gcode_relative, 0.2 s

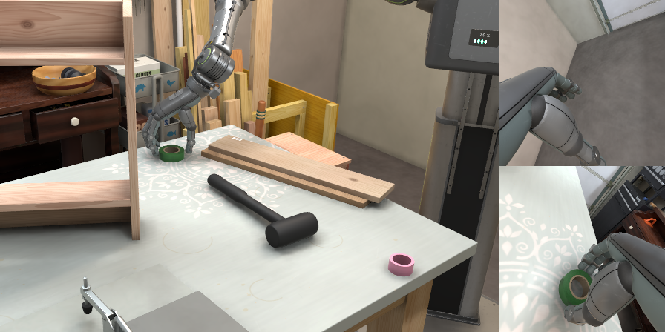R 321 -782 27, 0 0 -100, 42 -91 0, 68, tips 17 11 148, 25 97 149, 5 97 149, -15 91 145, -33 94 130. L 689 494 223, 0 0 -100, -100 0 0, 114, tips 18 13 147, 25 -124 148, 5 -124 149, -15 -125 145, -33 -123 122. Camera 1721 -225 675, -88 -22 -42, -26 96 4

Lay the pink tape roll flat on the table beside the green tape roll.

T1 G91 G1 X7.8 Y5.6 Z23.6 A0.0 B-0.5 C1.5 S84.0
T1 M100 (thumb) 0.0 -5.3 0.0
T1 M100 (index) 0.0 6.1 0.0
T1 M100 (middle) -0.1 7.1 0.0
T1 M100 (ring) 0.0 12.7 0.0
T1 M100 (little) -0.1 11.9 -0.9
